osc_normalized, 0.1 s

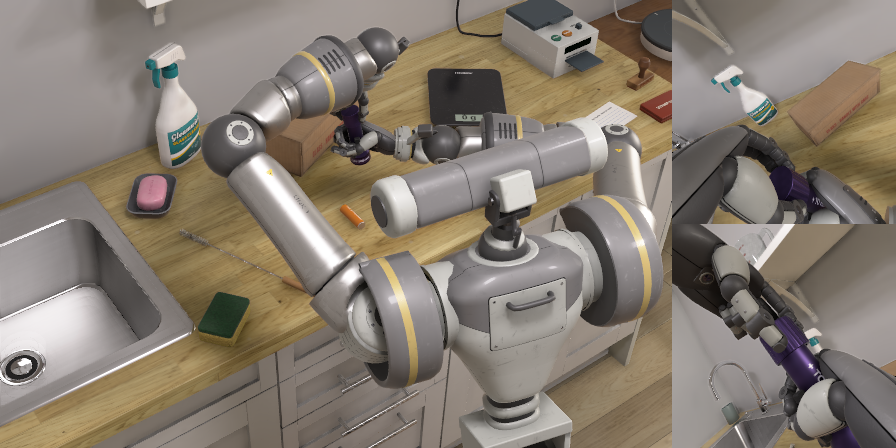R 606 100 208, -27 95 -14, 91 30 29, 0, tips 1 48 93, 15 33 77, 5 32 62, -6 22 59, -14 24 65. L 624 59 265, -2 -20 -98, -82 -56 13, 26, tips 13 -20 104, 20 -58 105, 5 -59 105, -8 -36 47, -18 -35 42. Camera -750 573 1335, 70 -24 -67, -34 -94 -1

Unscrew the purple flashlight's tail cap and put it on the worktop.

[0.000, 0.000, 0.000, 0.000, 0.000, 0.000, 1.00, 0.000, 0.000, 0.000, 0.000, 0.000, 0.000, 0.000, 0.000, 0.000, 0.000, 0.000, 0.000, 0.000, 0.000, 0.000, 0.008, 0.061, 0.051, 0.001, 0.001, -0.014, 0.72, 0.000, 0.000, 0.000, 0.000, 0.000, 0.000, 0.000, 0.000, 0.000, 0.000, 0.000, 0.000, 0.000, 0.000, 0.000]
